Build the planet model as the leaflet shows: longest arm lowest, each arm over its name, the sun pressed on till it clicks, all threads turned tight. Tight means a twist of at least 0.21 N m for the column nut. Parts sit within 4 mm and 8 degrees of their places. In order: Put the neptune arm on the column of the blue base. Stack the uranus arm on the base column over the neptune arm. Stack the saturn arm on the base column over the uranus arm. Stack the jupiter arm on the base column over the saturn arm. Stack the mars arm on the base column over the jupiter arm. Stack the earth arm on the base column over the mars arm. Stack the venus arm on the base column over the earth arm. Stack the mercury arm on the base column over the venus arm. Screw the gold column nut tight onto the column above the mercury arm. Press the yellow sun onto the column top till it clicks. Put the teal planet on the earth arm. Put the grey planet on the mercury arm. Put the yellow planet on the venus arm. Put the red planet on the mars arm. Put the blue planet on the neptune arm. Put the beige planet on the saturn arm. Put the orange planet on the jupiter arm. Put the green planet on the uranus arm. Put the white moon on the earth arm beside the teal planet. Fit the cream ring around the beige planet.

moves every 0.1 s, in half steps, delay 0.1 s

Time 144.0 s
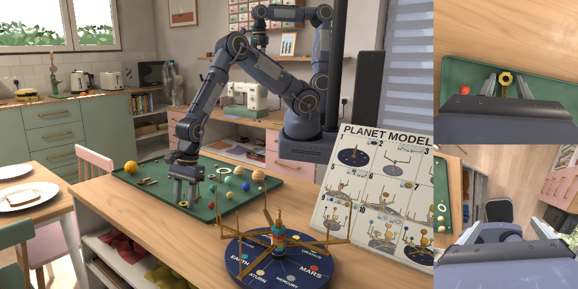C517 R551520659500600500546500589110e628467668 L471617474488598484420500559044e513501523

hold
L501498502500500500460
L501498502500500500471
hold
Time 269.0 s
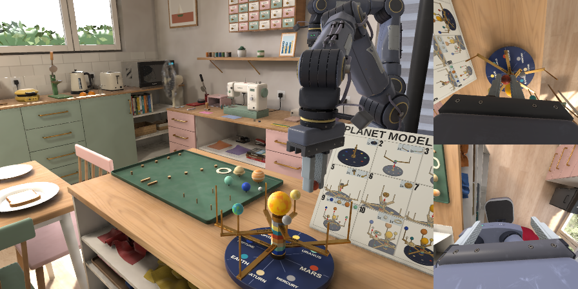C517 R605520608500600500548500588110e682467615 L550570393500600500417500445020e580490461

L519546478e483528482
L508532494
hold
hold
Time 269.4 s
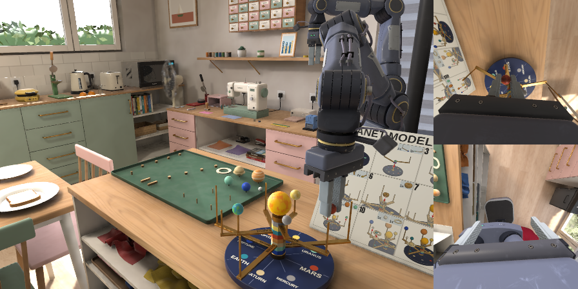C517 R605520608500600500548500588110e682467615 L553578388500600500417500445020e578494459

hold
hold
L501504502
L501508502
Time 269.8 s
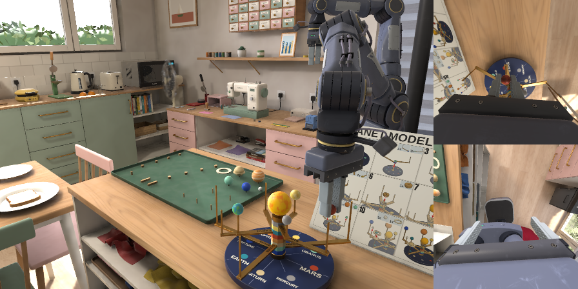C517 R605520608500600500548500588110e682467615 L553578389500600499417500445020e578494459

L501510502
L501510502
L504510502
L504510502
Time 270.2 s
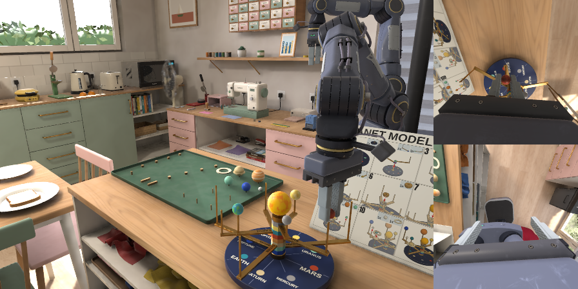C517 R605520608500600500548500588110e682467615 L553581389500600500417500445020e577495459

L503510501
L500510500
L503510501
L503510501
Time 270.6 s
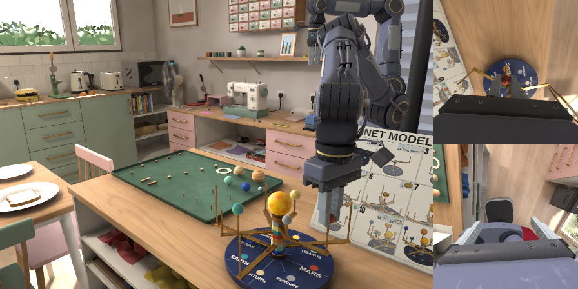C517 R605520608500600500548500588110e682467615 L553583389500600500417500445020e576496458

L503510501
L503510501
L503508501
L503504501
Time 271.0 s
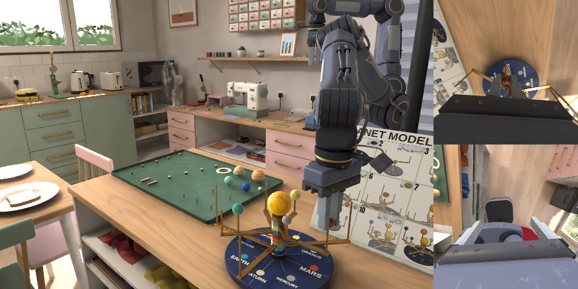C517 R605520608500600500548500588110e682467615 L553586389500600500417500445020e576497458

hold
hold
L503498501
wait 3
L503498501500500500510
hold
hold
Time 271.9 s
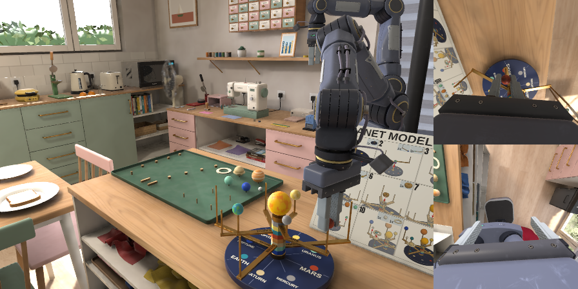C517 R605520608500600500548500588110e682467615 L553586389500600500417500445020e576497458

hold
hold
hold
L502472503
L503446508
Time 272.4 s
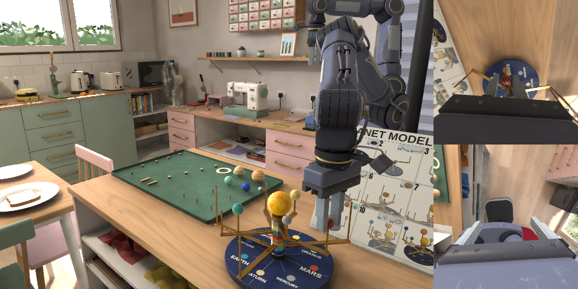C517 R605520608500600500548500588110e682467615 L553585389500600500417500445030e576496458

L502428525500502500500
L501436545500506500500
L502460571500510500500
L503488594500512500514
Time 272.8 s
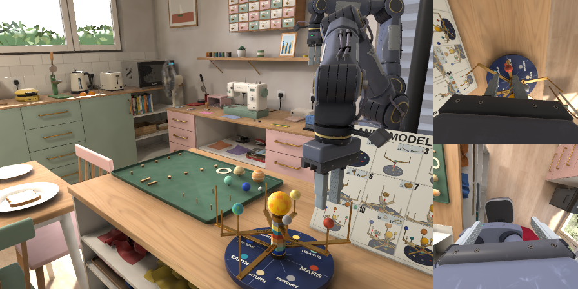C517 R605520608500600500548500588110e682467615 L553573395500600499415499447030e581486465

L500510615502514499500
L500520623502516499500
L498526624500516500500
L495526626500516500500
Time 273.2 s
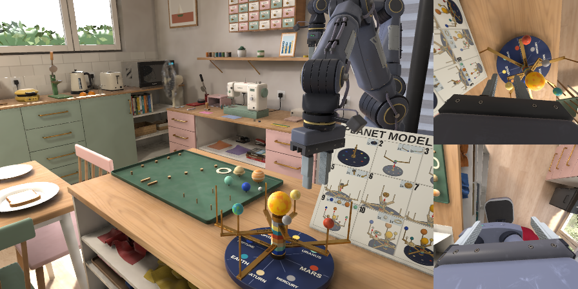C517 R605520608500600500548500588110e682467615 L552575418500600500410500456044e591476476

L488526626500516500500
L480526622503516501500
L474526619503516501500
L468526618500516500500
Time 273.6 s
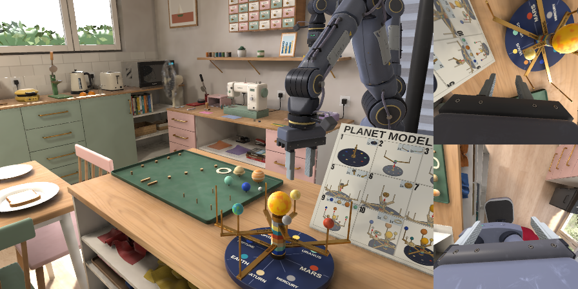C517 R605520608500600500548500588110e682467615 L549581443500600500406500467044e596472481

L461526618500516500500
L454526615500516500500
L446526610500516500500
L442526611501518502500
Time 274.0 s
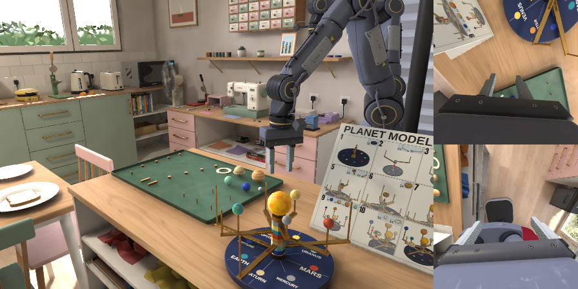C517 R605520608500600500548500588110e682467615 L540587466500600499403500477044e590473489

L439526610503518501500
L440526605501516502500
L447534593500514500500
L458542574500510500500
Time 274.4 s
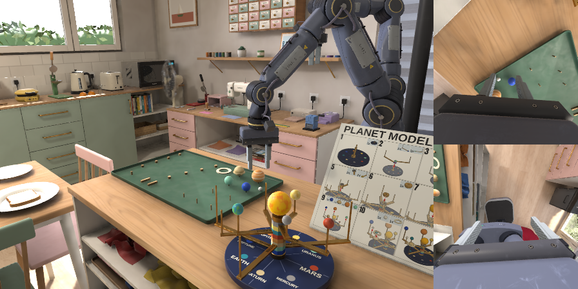C517 R605520608500600500548500588110e683467615 L527592488500600500401500489044e580478499

L473552547501506502500
L488550522501504502500
L499532506
L501510502
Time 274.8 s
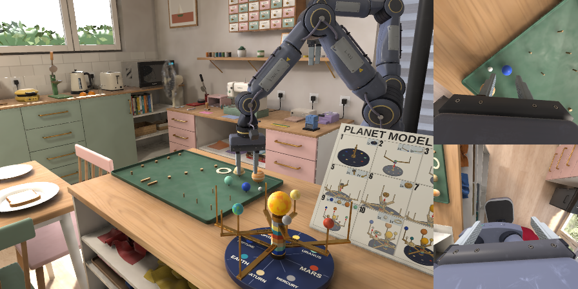C517 R605520608500600500548500588110e683467615 L522603497500600500400500494044e572485504

hold
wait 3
L501498497
hold
hold
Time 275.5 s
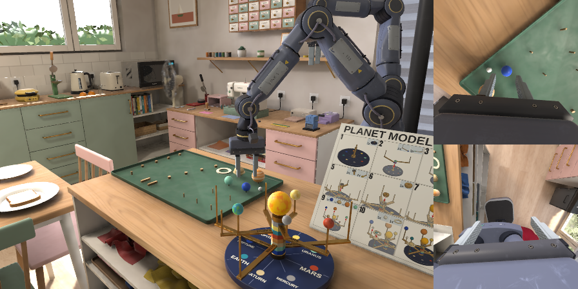C517 R605520608500600500548500588110e683467615 L522603497500600500400500494044e572485504

hold
L501522497
L498544497
L499556498
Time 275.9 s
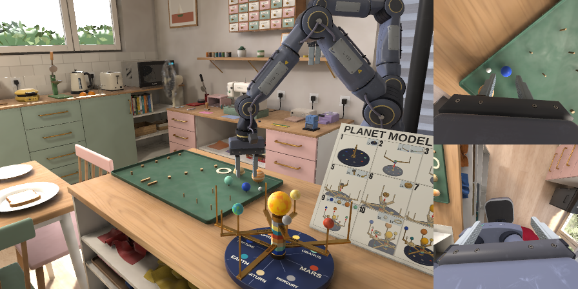C517 R605520608500600500548500588110e683467615 L522606497500600500400500494044e570487504

L500548500
L502528499
L503510501
hold
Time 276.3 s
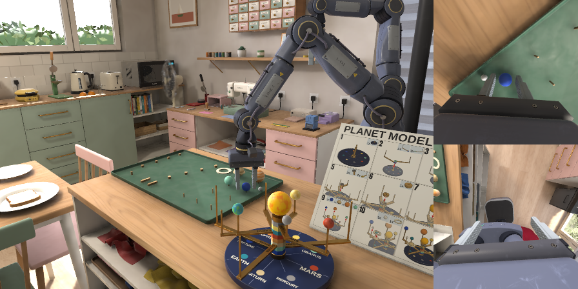C517 R605520608500600500548500588110e683467615 L521614496500600500400500494044e566492504

L503498501500500500479
hold
hold
hold
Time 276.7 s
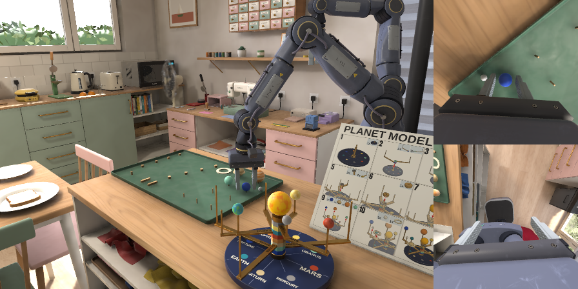C517 R605520608500600500548500588110e683467615 L521614497500600500400500494037e566492505

hold
hold
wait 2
L502466499
L500432493
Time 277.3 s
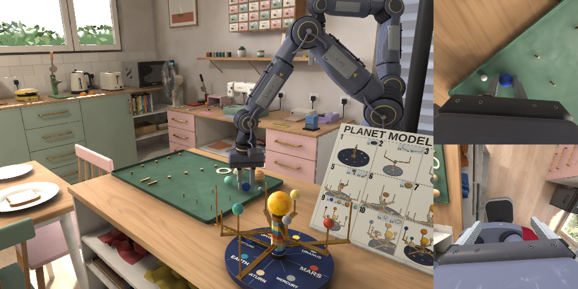C517 R605520608500600500548500588110e683467615 L521614497500600500400500494028e567490504

L493406476
L484404455
L472416425
L464438404
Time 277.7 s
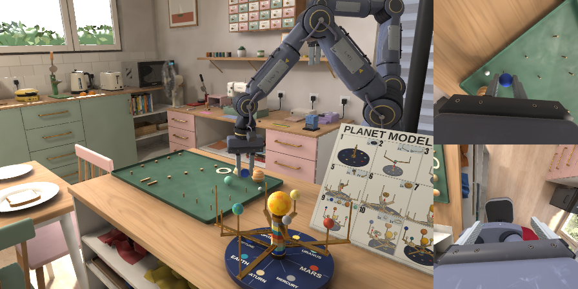C517 R605520608500600500548500588110e683467615 L519596490500600500400500494028e575483499

L457452385
L453456380
L454458377
L454456374
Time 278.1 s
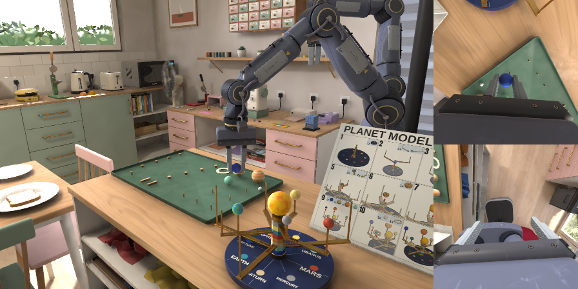C517 R605520608500600500548500588110e683467615 L510586467500600500400501494028e571487489

L454458377
L453458380
L462466400
L472472425
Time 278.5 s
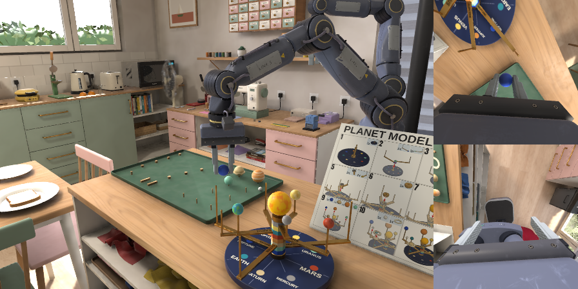C517 R605520608500600500548500588110e683467615 L500578442501600500400501494028e564498478

L486482461
L497492485
hold
hold
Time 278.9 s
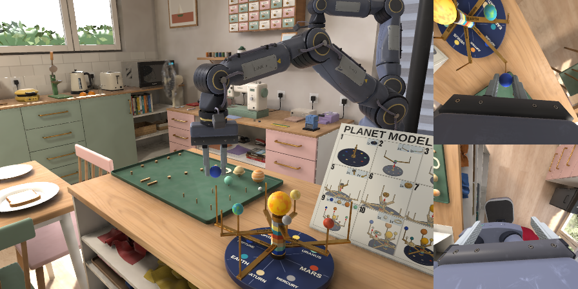C517 R605520608500600500548500588110e683467615 L497576434500600500400500494028e563501475

hold
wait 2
L502496503
hold
hold
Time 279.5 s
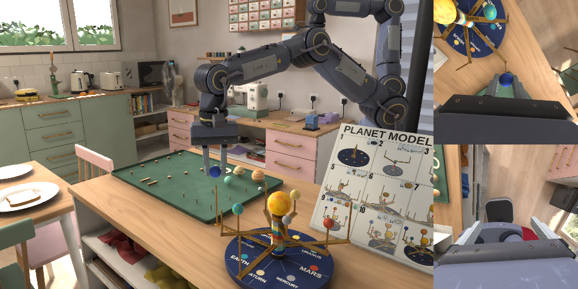C517 R605520608500600500548500588110e683467615 L497575435500600500400500494028e563501475

hold
L503498501
L503502501
L504508502
L506510501
L504510502
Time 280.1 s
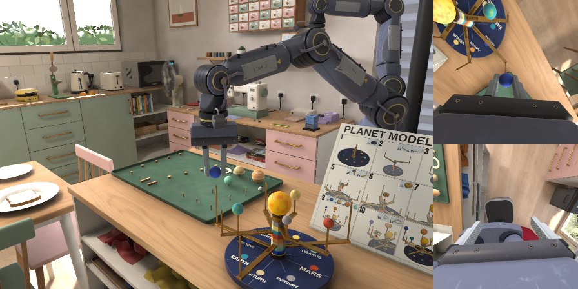C517 R605520608500600500548500588110e683467615 L497577435500600500400500494028e562502475

L503510501
L503510501
L503510501
L503510501
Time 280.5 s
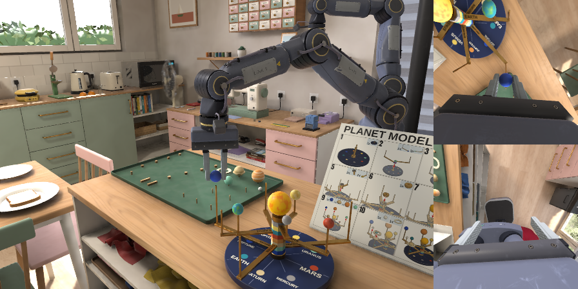C517 R605520608500600500548500588110e683467615 L497579435500600500400500494028e562502475

L503510501
L503508501
L503508501
L503510501
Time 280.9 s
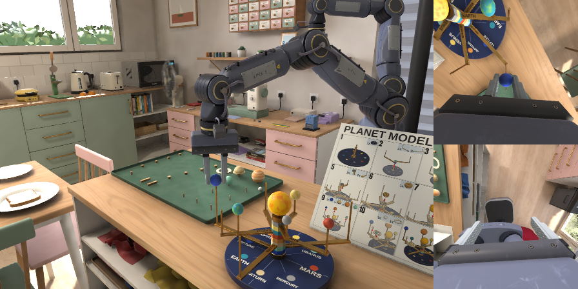C517 R605520608500600500548500588110e683467615 L497582435500600500400500494028e562503475

L503512501
L503512501
L503508501
hold
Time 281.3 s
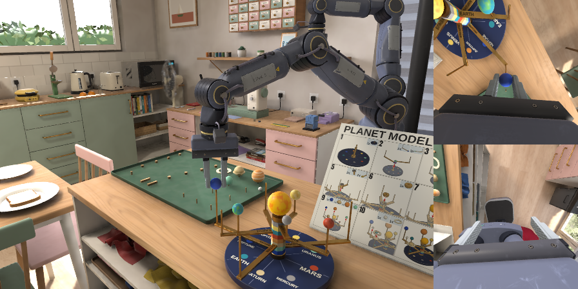C517 R605520608500600500548500588110e683467615 L497584435500600500400500494028e561504475

hold
hold
L503500501500500500511
hold
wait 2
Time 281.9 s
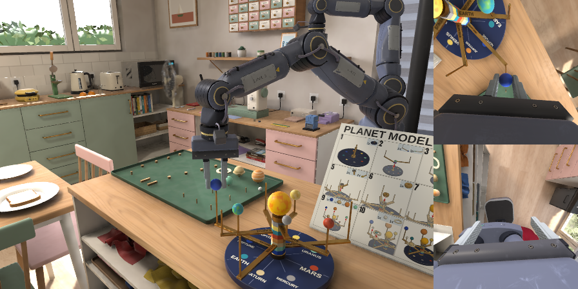C517 R605520608500600500548500588110e683467615 L497585435500600500400500494038e561504475

hold
hold
L502468503
L504440507
